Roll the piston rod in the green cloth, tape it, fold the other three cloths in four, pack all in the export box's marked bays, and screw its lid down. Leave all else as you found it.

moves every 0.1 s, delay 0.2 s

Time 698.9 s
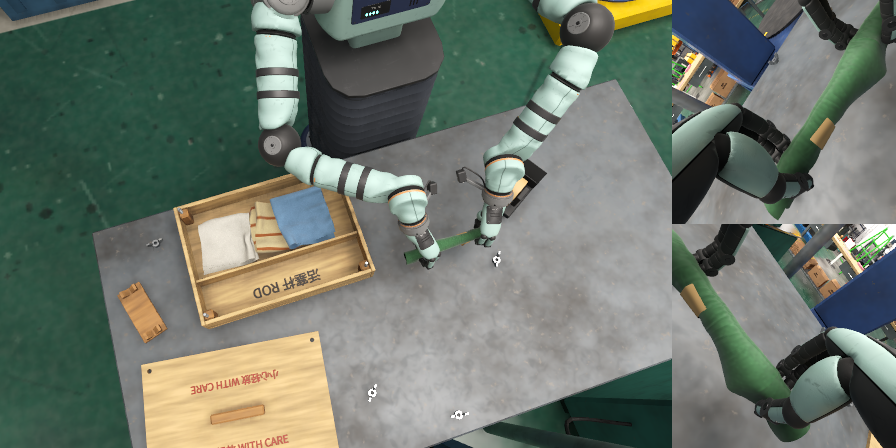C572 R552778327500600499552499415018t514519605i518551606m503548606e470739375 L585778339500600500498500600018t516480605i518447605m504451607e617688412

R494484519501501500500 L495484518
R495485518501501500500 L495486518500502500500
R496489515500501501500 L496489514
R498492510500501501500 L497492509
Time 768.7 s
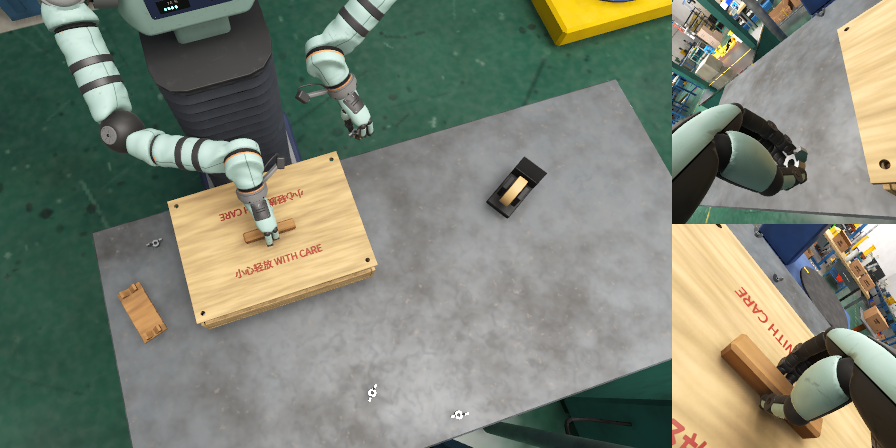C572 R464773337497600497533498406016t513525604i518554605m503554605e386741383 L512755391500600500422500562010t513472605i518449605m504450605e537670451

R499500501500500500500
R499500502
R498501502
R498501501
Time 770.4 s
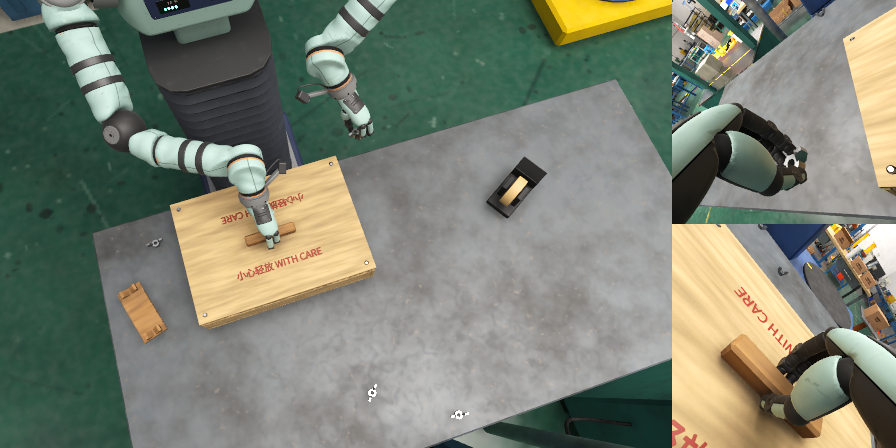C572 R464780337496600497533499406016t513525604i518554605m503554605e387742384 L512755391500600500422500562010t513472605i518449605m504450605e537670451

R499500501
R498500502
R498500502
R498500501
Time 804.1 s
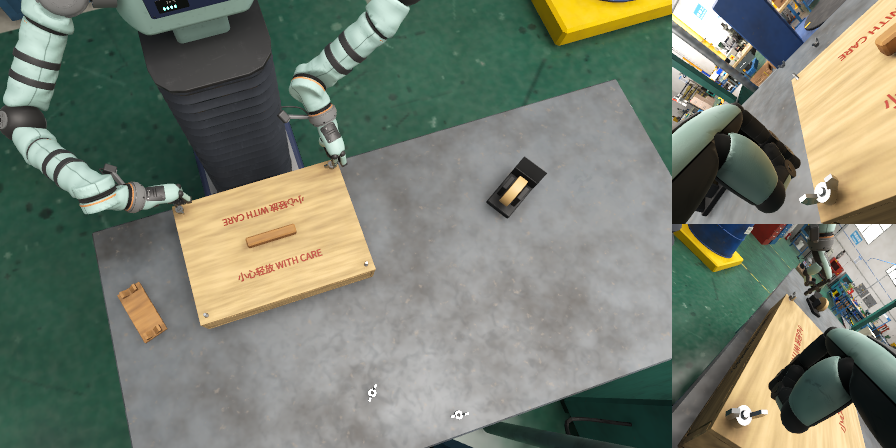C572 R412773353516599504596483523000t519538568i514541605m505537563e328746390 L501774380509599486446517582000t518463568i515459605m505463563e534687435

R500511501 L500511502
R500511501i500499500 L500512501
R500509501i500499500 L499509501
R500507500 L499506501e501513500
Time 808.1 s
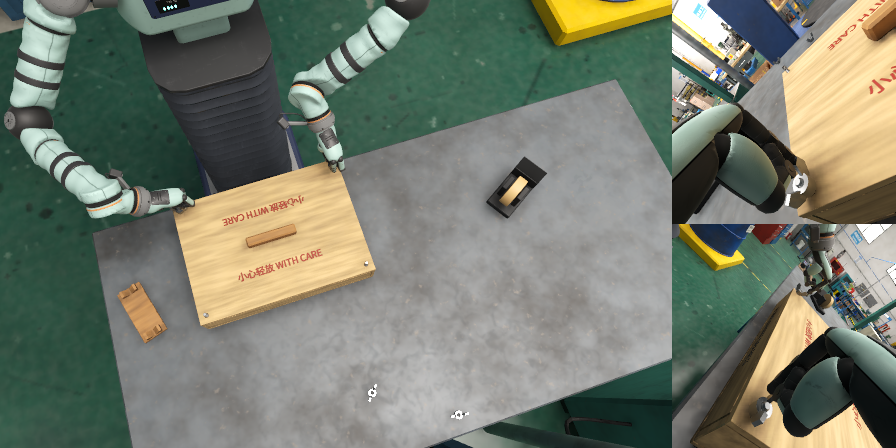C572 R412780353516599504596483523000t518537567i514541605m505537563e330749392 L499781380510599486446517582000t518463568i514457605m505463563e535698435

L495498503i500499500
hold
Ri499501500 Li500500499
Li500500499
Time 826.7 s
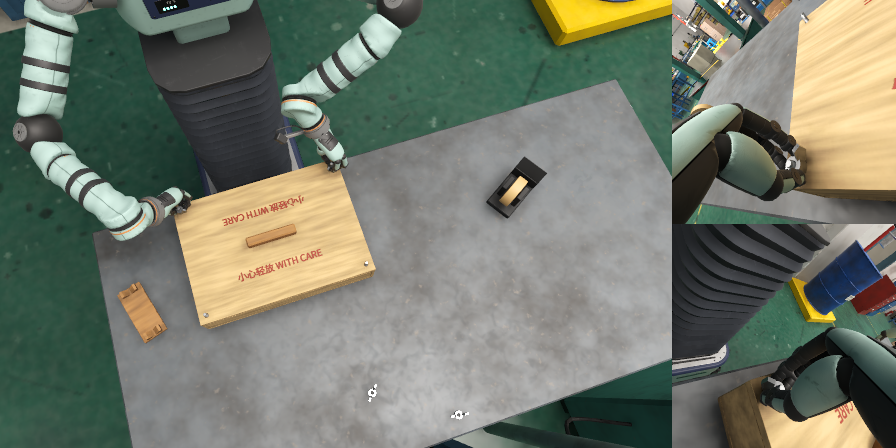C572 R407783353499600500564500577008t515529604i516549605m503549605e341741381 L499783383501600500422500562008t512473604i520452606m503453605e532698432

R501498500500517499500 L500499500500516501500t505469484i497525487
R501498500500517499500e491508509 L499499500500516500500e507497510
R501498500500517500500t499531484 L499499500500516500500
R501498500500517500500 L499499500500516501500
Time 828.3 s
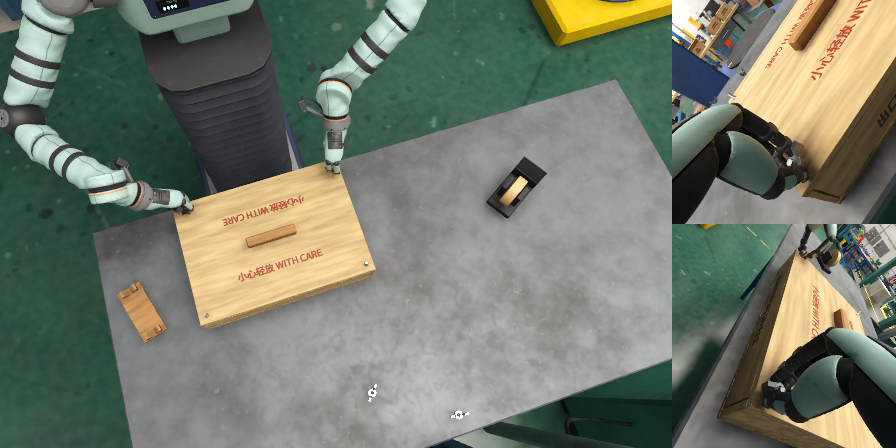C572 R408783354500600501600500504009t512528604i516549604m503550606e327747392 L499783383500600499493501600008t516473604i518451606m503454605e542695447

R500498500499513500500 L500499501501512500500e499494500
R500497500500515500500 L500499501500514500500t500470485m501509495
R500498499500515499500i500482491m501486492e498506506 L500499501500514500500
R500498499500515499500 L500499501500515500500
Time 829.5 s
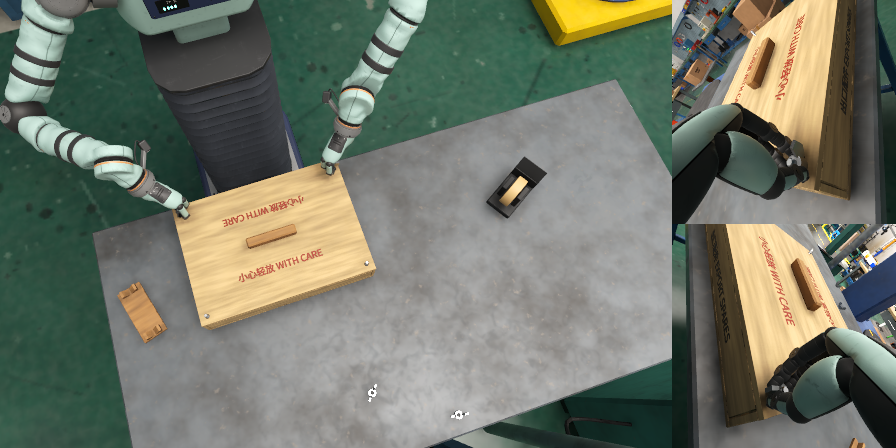C572 R409783354500600501585500448002t509531603i516538601m503553606e325752398 L499783383499600499550501587007t516473604i518450606m503455605e539685444

R499498499500514500500 L501498501501514499500
R499498500500509500500t508527486 L502498502501509499500
hold
hold
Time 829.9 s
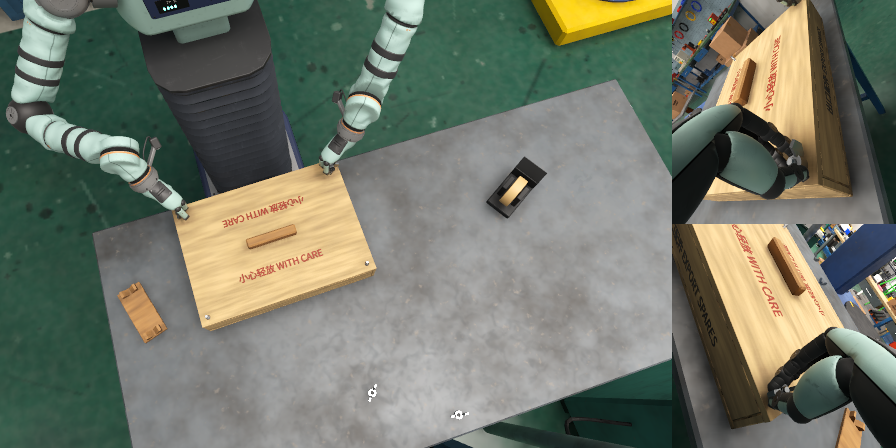C572 R409783353501600501574500433003t508531603i517537600m505554607e326755400 L499783383500600500565500576007t516472604i518449606m503455605e535681439

Rt507521492i500494497m499484493 L501499501t495472485i498529484
Rt502507498i500498499m499494498
Rt500499500i500501500m500501500
R499498500t500499500
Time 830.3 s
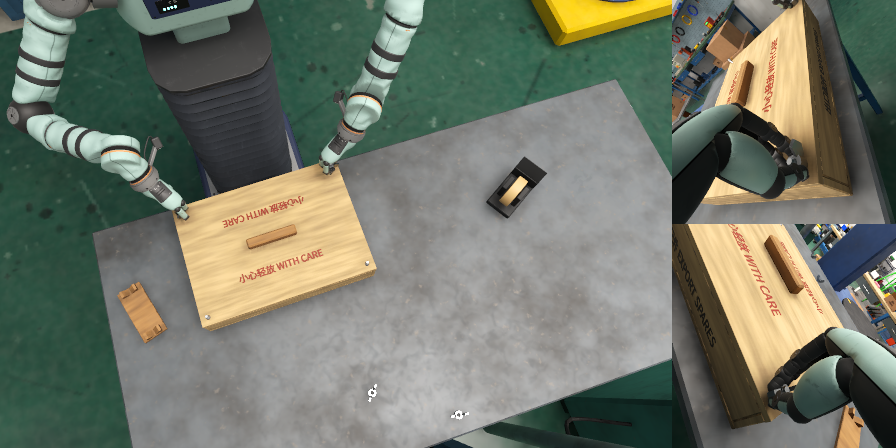C572 R409783353501600500574500432003t508530603i517537600m505555607e326755400 L499783383500600500565500576007t516472604i518449606m503455605e534681439

Rt500498500i500502500m501501500
Rt500498500i500503501m501502500
Rt501493500i500509502m500504499 Lt494471486
Rt503488501i500521504m499510498
Rt504488501i500529504m498510498
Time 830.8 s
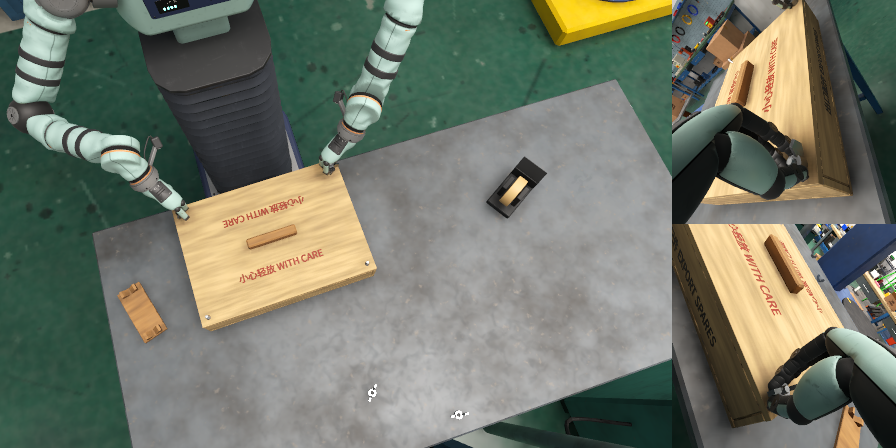C572 R409783353500600501574500432009t507527603i517539600m506559607e326755400 L499783383500600500565500576007t516472604i518449606m503455605e534681439

Rt504492501i501532504m498505499
Ri501527502m499499500 L501499502t503474487
Ri501504501
Rt501499500i500493501 Lt505473487
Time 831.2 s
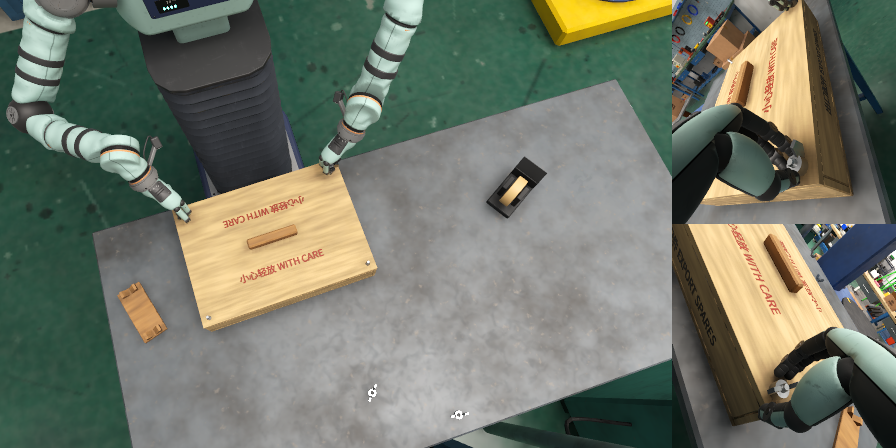C572 R408783353500600500574500432038t511516604i517568605m504567605e326755400 L499783383500600500565500576006t507471603i519450606m503455605e534681439

hold
Ri500494500
hold
Ri500499500 Lt507473487i497528484m501507496
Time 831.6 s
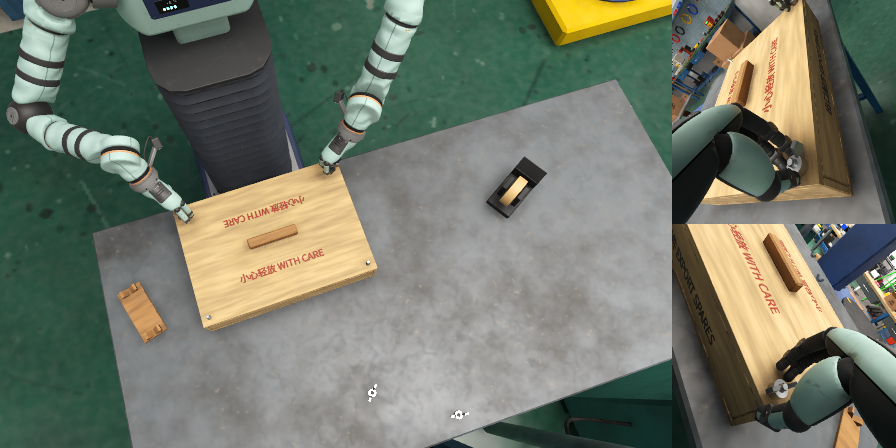C572 R409783353500600500574500432037t512515604i518565606m504564605e326755400 L499783383500600500565500576006t507471603i519450606m503455605e534681439

hold
R500496501
R500493501
R500489502 Lt508472487i497528484m501506497
R500487502
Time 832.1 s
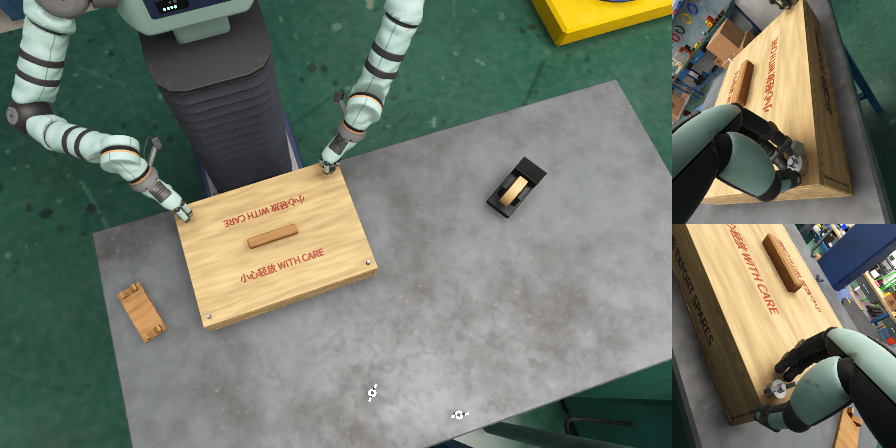C572 R409781353501600500574500432036t512515604i518564606m504564605e326754400 L499783383500600500565500576006t508472603i519451606m504455605e534681439

R499486501
R499486501
R500489501 Lt508472486
R500493501
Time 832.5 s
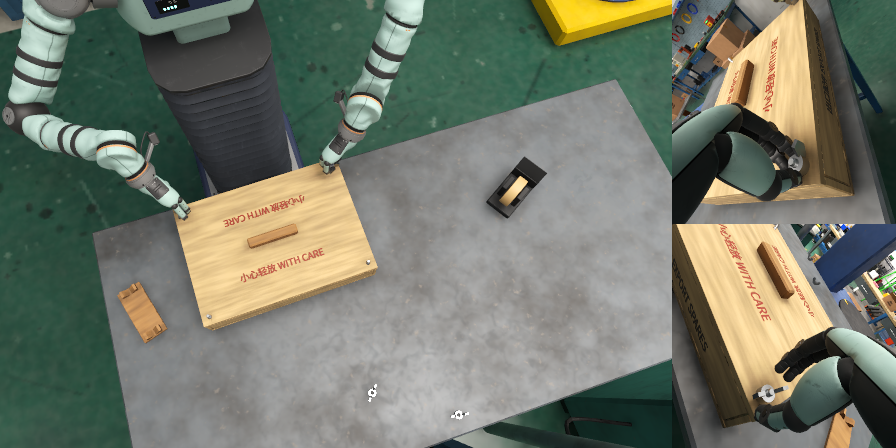C572 R408777353500600500574500432036t512515604i518564606m504564605e326752397 L499783383500600500565500576006t509472603i519450606m504455605e534681439

hold
Lt509471486i497529484m499505498
hold
hold
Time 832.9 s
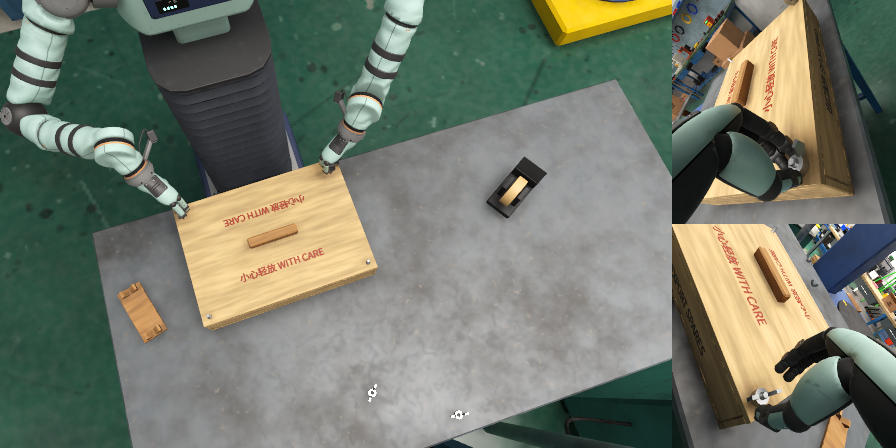C572 R409775353500600500574500432036t512515604i518564606m504564605e326751397 L499783383500600500565500576006t509472603i519451606m504455605e534681439

R500499500500498500500t500505500i500494500m500495500 Lt510478491i498525487m500501499
R500499500500497500500 Lt510480492i498524488m501499500
R500500500500495500500i500494500m500495500
R500501500500493500500t500504500i500496500m500495500 Lt510479492
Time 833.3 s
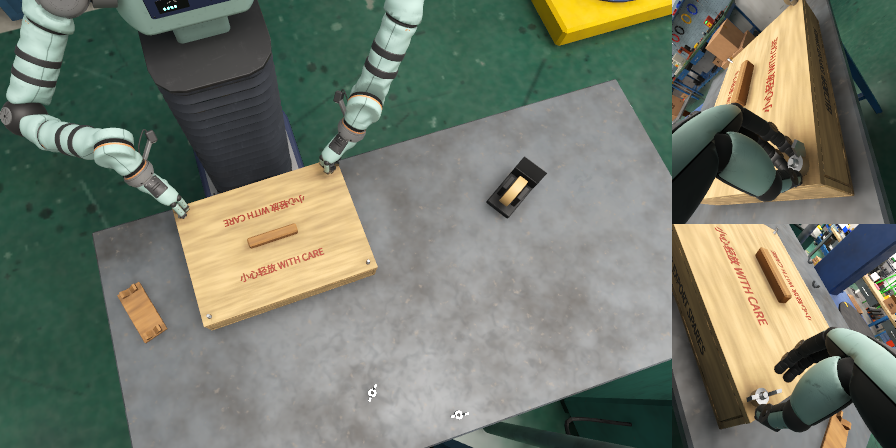C572 R409775353500600501575500434030t512518604i518560606m504561605e326751397 L499783383500600500565500576006t509472603i518450606m503456604e534681439

R500501500500492500500i500497499m500499499 Lt510477491m500501500
R501501500499492500500t501513497i500491498m500495499 Lt510474488i499526486m500502499
R501501501499493500500t500501500i500499500m500499500 Lt511471486i499528484m500503498
R501502501500493500500t501508498i500495499m500496499 Lt511470485i499529484
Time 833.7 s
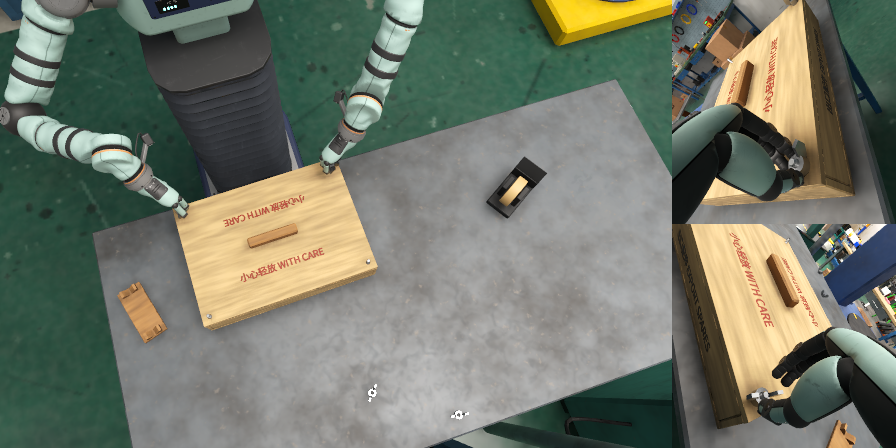C572 R409777353500600500582500443020t513523604i518555605m504557605e325750396 L499783383500600500565500576007t510473604i517450606m504456605e534681439

R500505500500493500500t500496501i500504501m500501500 Lt511472487i498528485m500501500
R500509500500495500500 Lt511479491i498524488m500498501
R500509501500497500500 Lm500498502
R500506502m500501501
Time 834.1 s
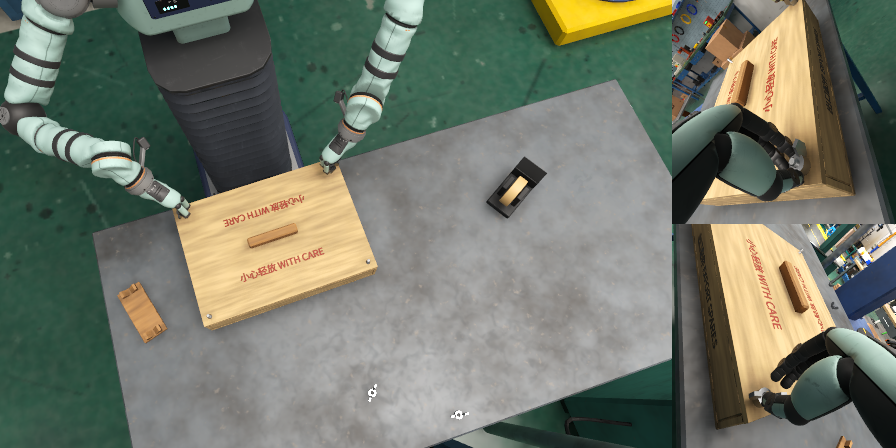C572 R409780352500600500587500451017t513525604i518554605m504556604e325751396 L499783383500600500565500576006t511473604i518451606m504457604e534681439

R499503502 Lt510477490m500506496
R499500501 Lt509475489i498525487m500507495
Lt509472487i497527485m500507495
Lt510469484i498529483m500503498
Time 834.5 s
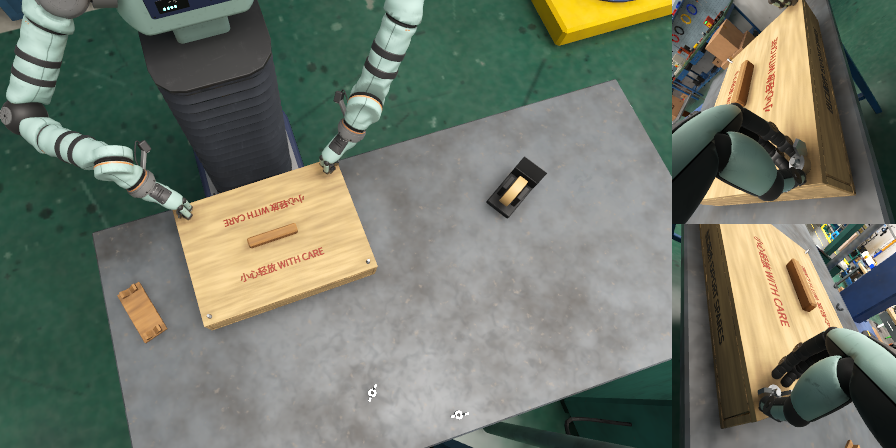C572 R409782353500600500588500452020t513523604i518556605m504557605e325751397 L499783383500600500565500576006t512473604i519451606m504460602e534681439

R500499501500501500500 Lm500501500
R500499501500505500500 Lm500499501
R500498501500509500500
R500498501500511500500e505507503
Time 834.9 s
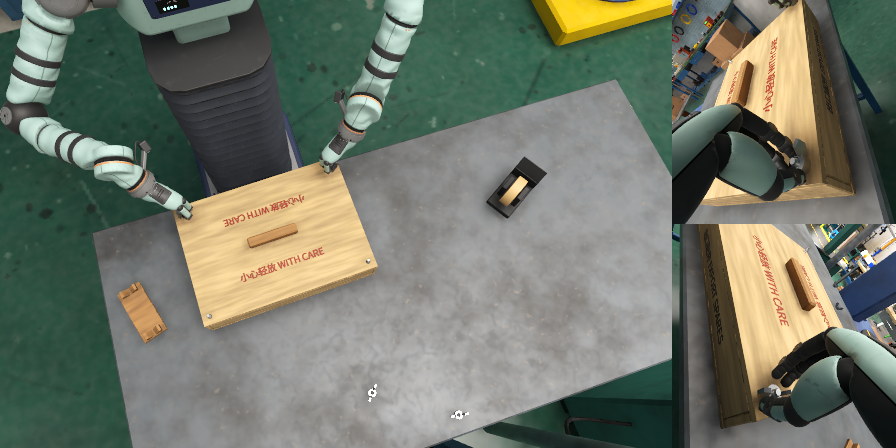C572 R409782353500600500585500448020t513523604i518556605m504557605e325752397 L499783383500600500565500576004t512473604i518450606m504461601e534681439

R500498500500512500500
R501499500500511500500
R500499501500511500500
R500499501500512500500
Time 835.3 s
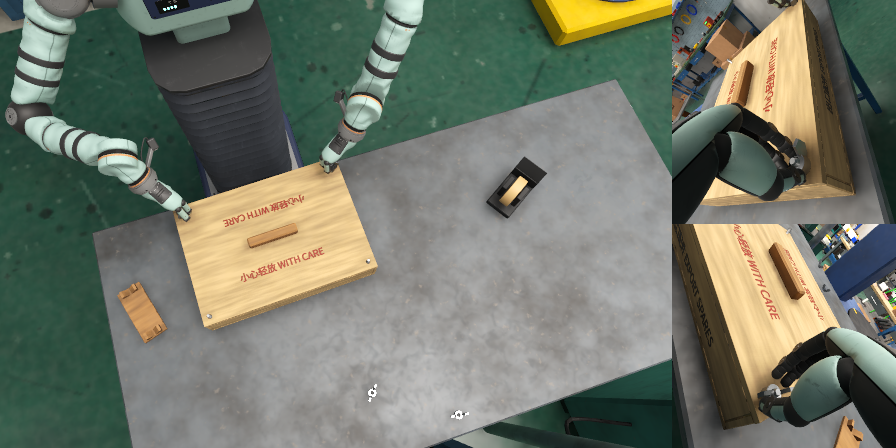C572 R409782352500600500576500435021t513523604i518556605m504557605e327754399 L499783383500600500565500576004t512473604i518450606m504461601e534681439

R500498501500511500500 Li498530482m500498501
R500498501500511500500
R500499501500512500500m499499499
R500499501500511500500m499498499
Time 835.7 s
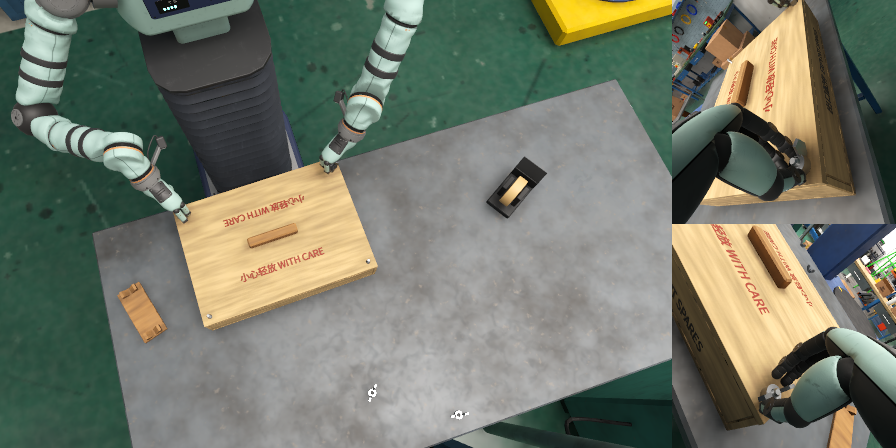C572 R409781352500600501564500423022t512522604i518556605m504557606e329756400 L499783383500600500565500576005t512473604i518450606m504460602e534681439

R500499500499511500500
R500499500499512500500
R500498501500512500500t503501501
R500498501500511500500m500498500
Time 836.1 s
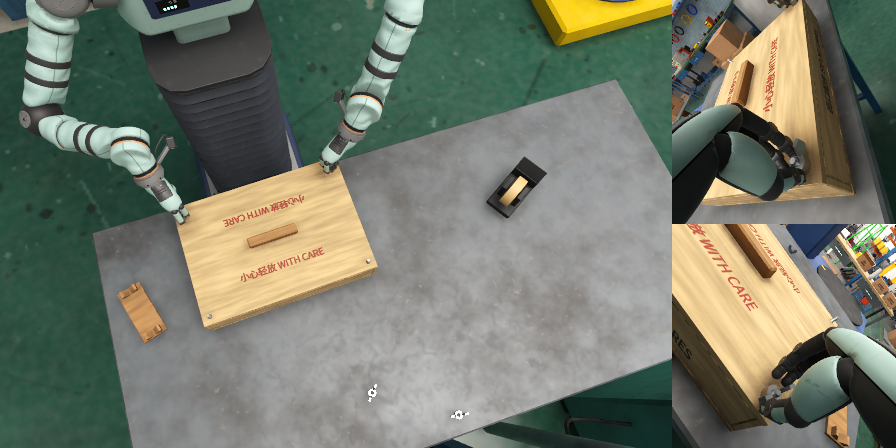C572 R409782352500600500548500412022t511522604i518556605m503557605e332759401 L499783383500600500565500576005t512473604i518450606m504460602e534681439

R500498500500510500500t504502500
R500499500500507500500
Rm500497499
R499499501t505504499 Li498531481m500499501
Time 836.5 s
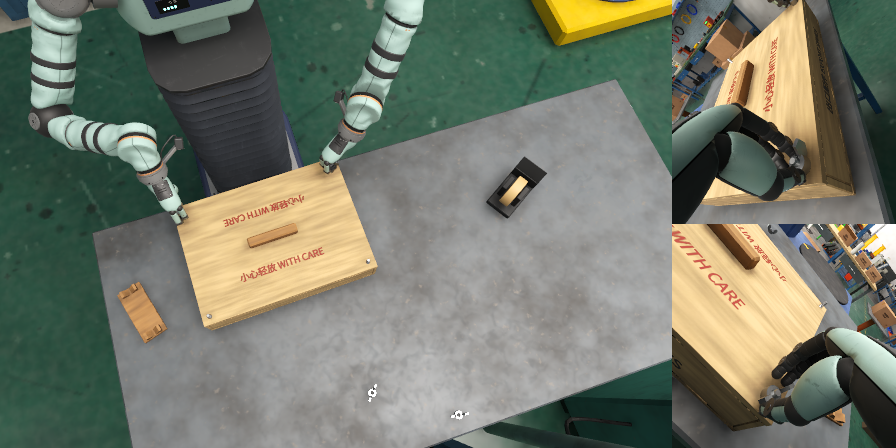C572 R410782352501600501537500407023t511521605i518556605m504557606e336761401 L499783383500600500565500576005t512473604i518450606m504460602e534681439

hold
Rt505504499m499497499
Rt505504500 Li498530482m500499501
R500498501500503500500t505504500
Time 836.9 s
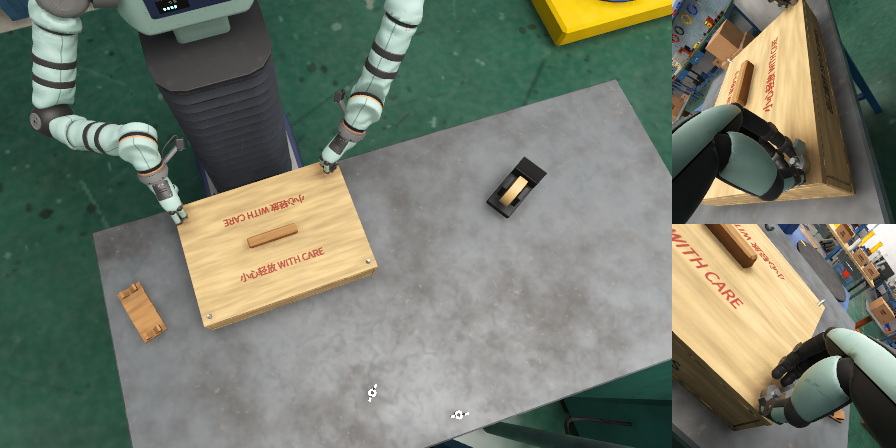C572 R410782352501600500537500407022t511521604i518556605m504557605e335761401 L499783383500600500565500576005t512473604i518450606m504459603e534681439

R500498501500508500500t506504500
R500499500500511500500
R500499500500512500500t506505499
R500499501500512501500
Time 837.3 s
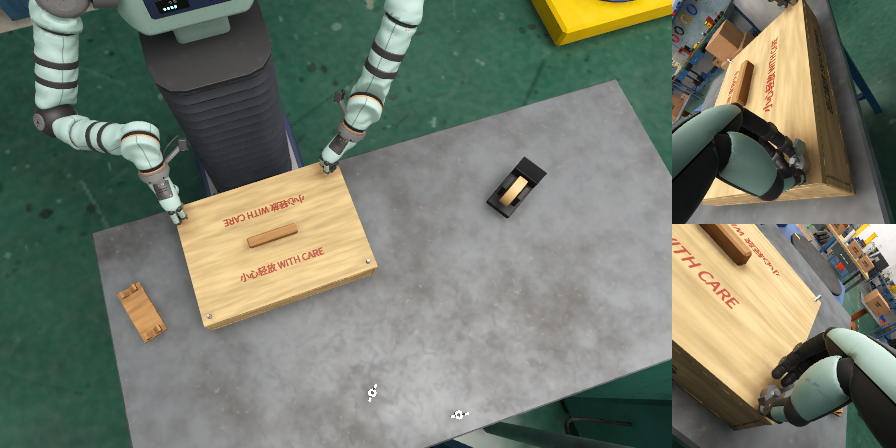C572 R410782352501600501528500404022t512521605i518556605m503557605e338763402 L499783383500600500565500576006t512473604i518450606m504459603e534681439

R499499501500512501500
R500499500499512500500
R500499500499512500500t506506499
R499499501500512500500m500496498
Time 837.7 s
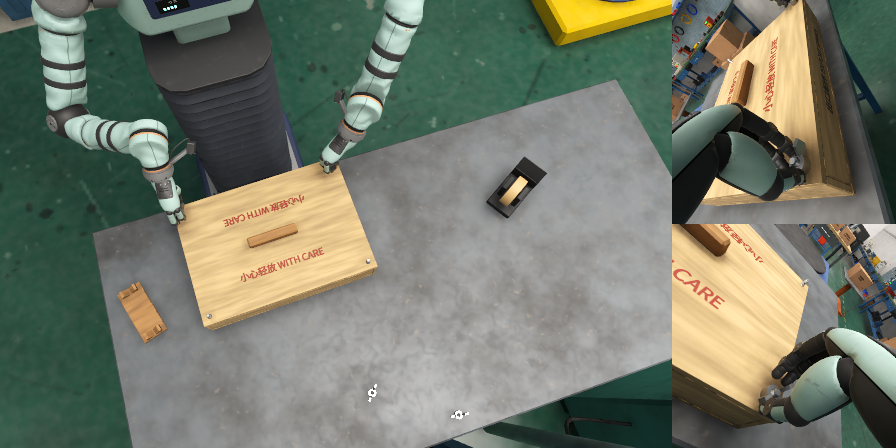C572 R410782352500600500511500401023t511521605i518556605m503557606e344766404 L499783383500600500565500576006t512473604i518450606m504458603e534681439

R499499501500512500500t508507498
R499499500500512500500
R499498500500512500500m499495498
R500498500500512500500t509507499
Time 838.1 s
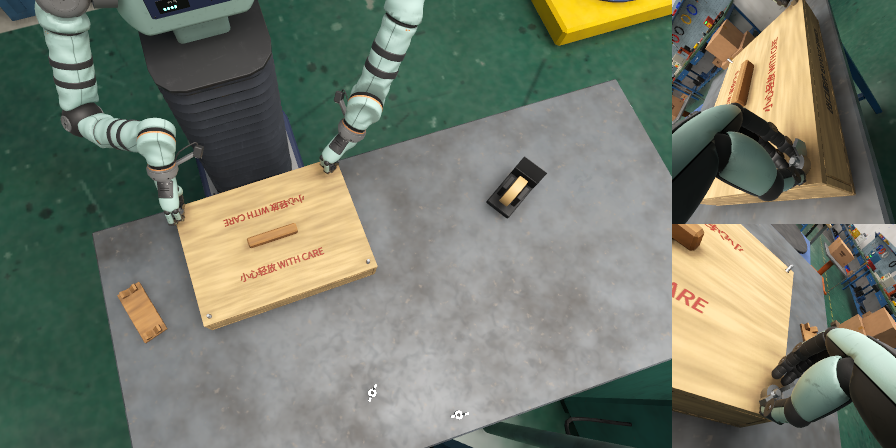C572 R410782351500600501494501400023t511521604i518556605m504557605e350769406 L499783383500600500565500576006t512473604i518450606m504458603e534681439

R500499500500512500500t510508499
R499498501499513500500m499494499
R499498501499513501500t512509498
R499499501500510501500t512509498
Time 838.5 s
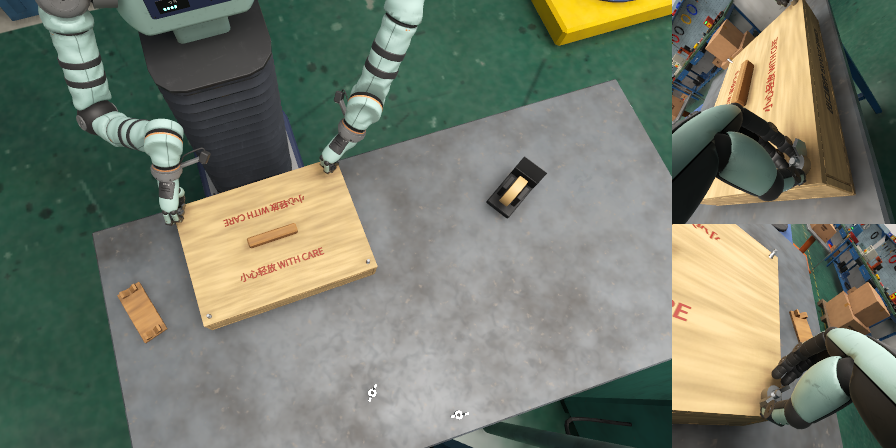C572 R410782351501600500477500403023t510521604i518556605m504558605e358772410 L499783383500600500565500576006t512473604i518450606m504458603e534681439

Rt513510498m498493498 Lt511469484m500499501
hold
Rt514510498
Rm499492497
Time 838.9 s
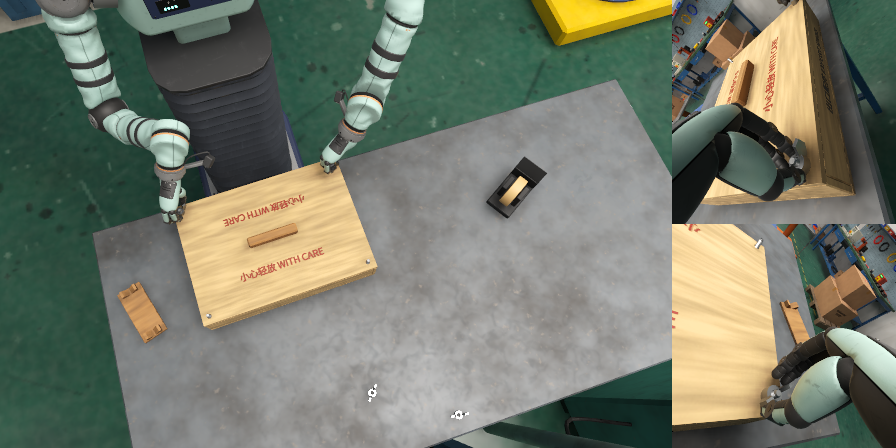C572 R410782351500600500470500405023t509521604i518556605m504558606e362772411 L499783383500600500565500576006t512473604i518450606m504458604e534681439

Rt515511497m499492497
R499499500t516511497
R498499500t516512497
Rt517512497
Rt516513497m499492497
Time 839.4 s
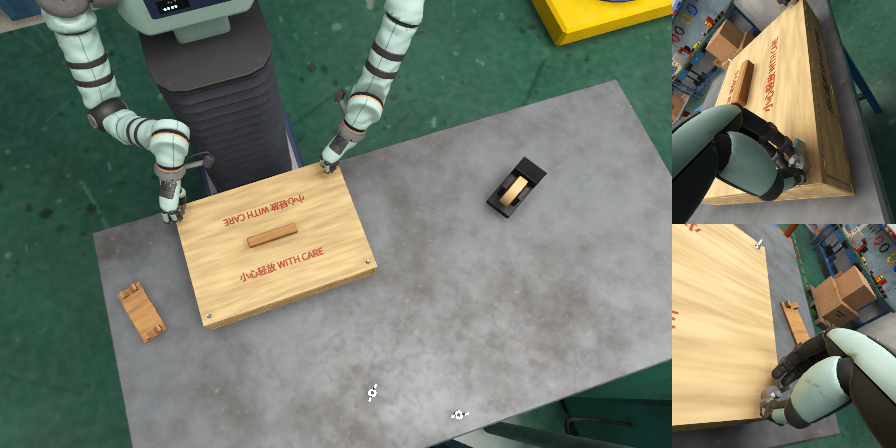C572 R409782351500600500470500405023t510520605i518556605m504557605e362772411 L499783383500600500565500576006t512473604i518450606m504458604e534681439

Rt516513496
Rt517514496
R499499500500503500500
R499499500500507500500t517514496e507500501
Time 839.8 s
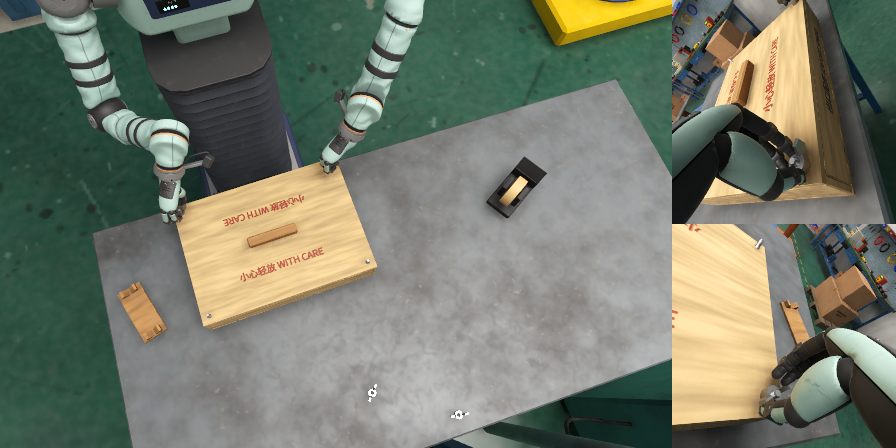C572 R409782351500600500470500405023t511521605i518556605m504557605e362772411 L499783383500600500565500576006t512473604i518450606m504458604e534681439

R498499501500511500500
R499499501500513500500t517515496m499491497
R499499501500513500500t517515495
R499499501499513500500m498491497
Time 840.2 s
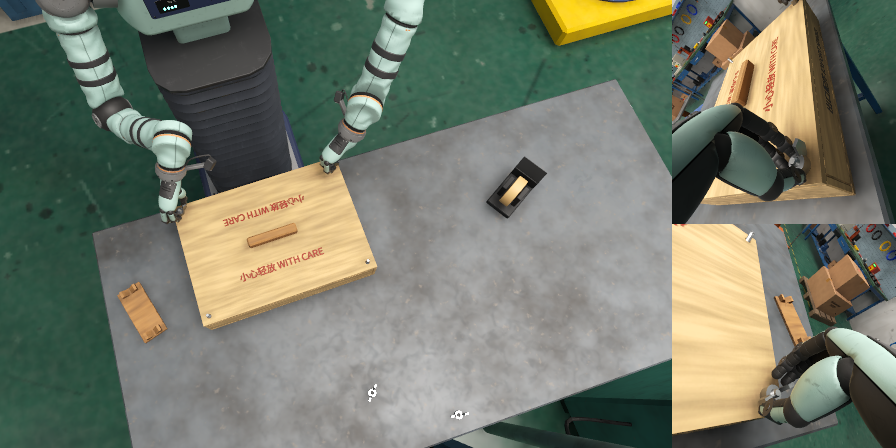C572 R409782351500600501457501410023t511521605i518556605m504557605e366773413 L499783383500600500565500576006t513473604i518450606m504458604e534681439

R498499500499514500500t518516495
R498499500500514500500
R499499500500514500500m499490496
R499499501500514500500e516497501
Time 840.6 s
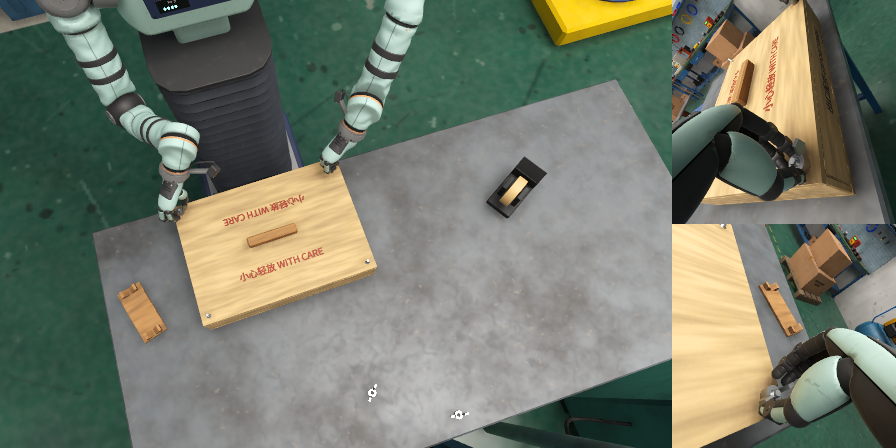C572 R409782351500600500444500417023t511521605i518556605m504557606e374773416 L499783383500600500565500576006t513473604i518450606m504458604e534681439

R498499501500514500500t520517494
R498499500500514500500t520517494m498489496e514496499
R498499500500513500500t521518494
R498499500499509500500t522518493
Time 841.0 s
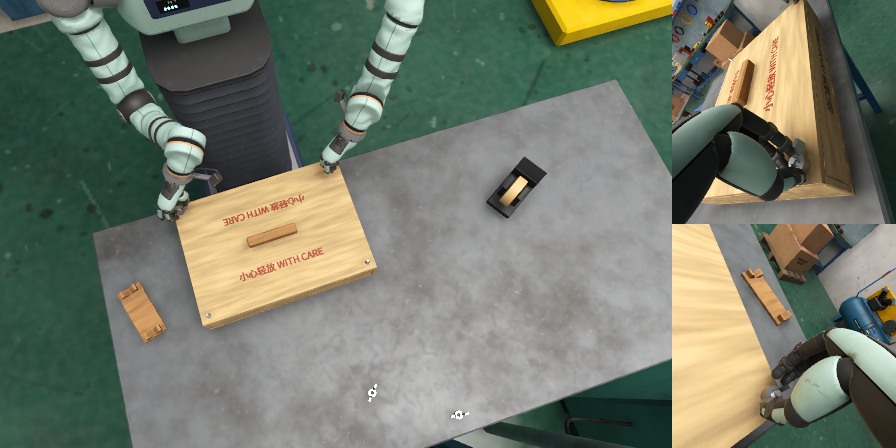C572 R409782351501600501431501428023t509521605i518556605m504558605e379772416 L500783383500600500565500576006t512473604i518450606m504458604e534681439

Rt523519493m498489496
R499499500500504500500m498488496
Rt523520493
Rt524520493
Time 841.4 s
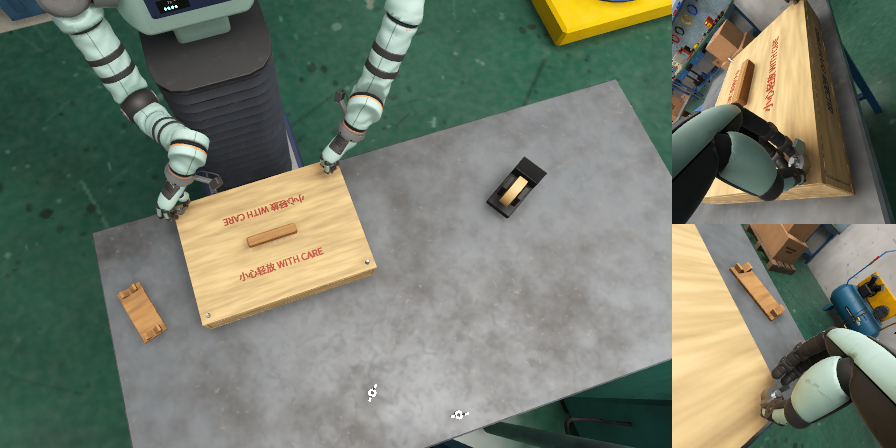C572 R409782351500600500427500432023t509521604i518556605m504558605e381772417 L500783383500600500565500576006t512473604i518450606m504458604e534681439

Rt515513497i500499500m499491497 Lt512469484
R498499501500507500500t508511498i500496499m500495498
R497499502500511500500t506516496i500492497
R498499502500512500500t507520495i500489497m499493498
R498498501500511500500i500492498 Lt511470485i498529483m500507495
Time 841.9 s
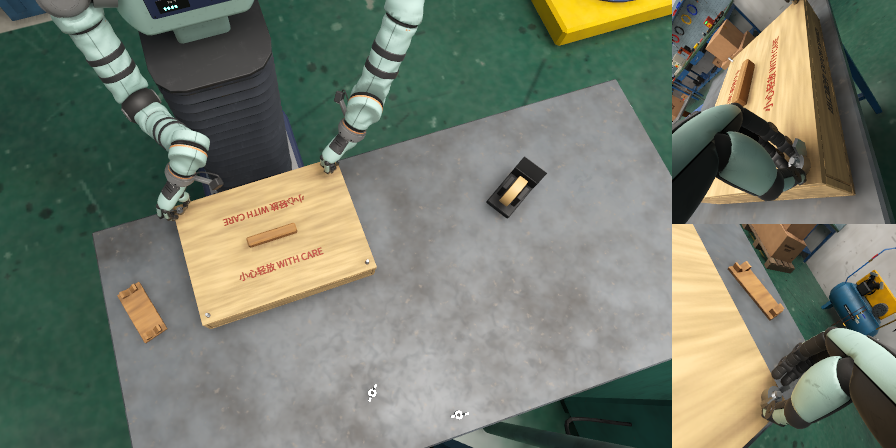C572 R409782351500600500424500435022t507521604i518554605m505558606e383771418 L500783383500600500565500576006t513473604i518450606m504458604e534681439

R497498501500508500500t509520494
Rt510518495m499491497
Rt511515496i500501500m499492497 Li498530482m501499500
Rt511512498i500502501m499493498
